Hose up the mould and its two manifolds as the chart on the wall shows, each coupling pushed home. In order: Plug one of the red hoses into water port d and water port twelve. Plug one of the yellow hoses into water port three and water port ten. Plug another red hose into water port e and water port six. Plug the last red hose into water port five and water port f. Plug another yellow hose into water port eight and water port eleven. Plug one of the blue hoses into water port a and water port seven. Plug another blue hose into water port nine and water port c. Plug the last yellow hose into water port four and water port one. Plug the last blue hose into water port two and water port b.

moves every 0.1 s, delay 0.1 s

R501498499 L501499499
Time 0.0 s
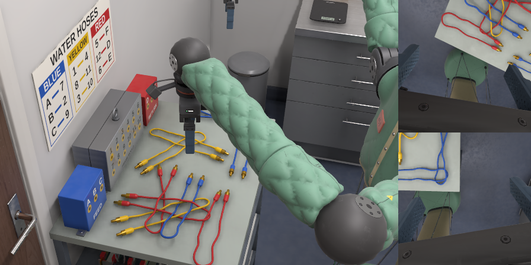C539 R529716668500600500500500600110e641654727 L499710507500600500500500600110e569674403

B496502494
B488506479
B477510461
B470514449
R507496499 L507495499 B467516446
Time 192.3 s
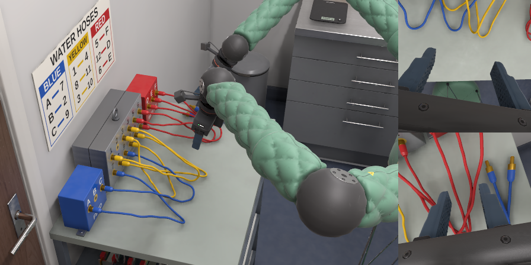C539 R506773645445584507537517592037e624686720 L509740543485596524540484590078e563669414

R531518535502503501503e530527521 L548488486497505493500e510501487
R517523527502502501500e515517511 L535491490498504495500e506501492
R504527519502502500500e500514503 L522494493499502496500e502502496
R492527511e487511497 L510497495e499501501
R486525505e480510494 L504499497500501499503
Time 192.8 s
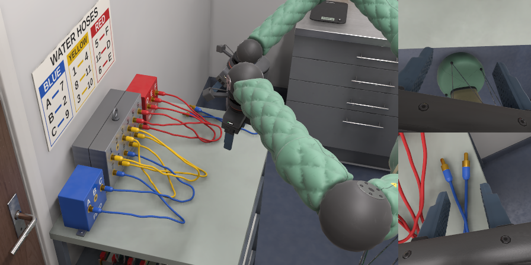C539 R516784660445582511540514590040e639700731 L528735537494597522544483588078e570668406

R488517502e482507494 L501499499
R494510501e488504496 L501499499500500500500
R498503500
hold
hold
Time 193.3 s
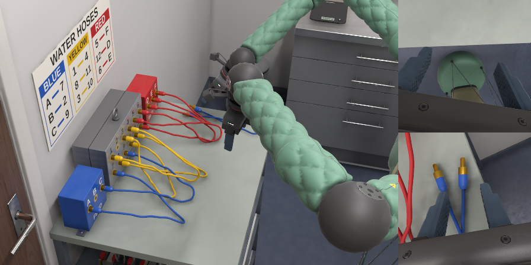C539 R511793662445583512541514590040e634703730 L528735537495598522545483588081e571668405

hold
L501499500
hold
hold
hold
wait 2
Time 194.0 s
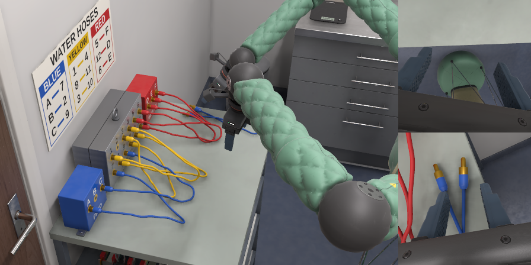C539 R511793662445583512541514590040e634703729 L529735537495598522545483588081e571668405

R501498498 L500499498
hold
L501499498
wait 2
R498502498503505498494
R494506496506511496488
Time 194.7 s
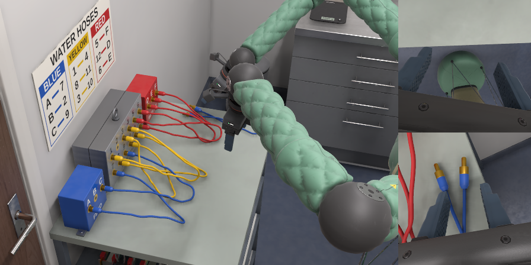C539 R511793662445583512541514590040e634703729 L528735537495598522545483588081e571668405

R488514496507513494500
R486520499507513494500
R487521503505508496500e467513483
R491519506e482522493
R495512506e493519499
